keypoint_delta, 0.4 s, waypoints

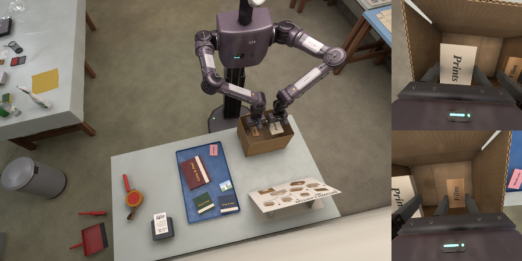R 249 1308 648, 2 99 -15, -98 -1 -20, 39. L 383 1308 667, 3 99 -15, -98 0 -20, 79. Base. Camera 1492, -9 89 45, 99 10 0

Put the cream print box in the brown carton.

R500602501496500499505501500 L500602502504500500495501498 B500500500
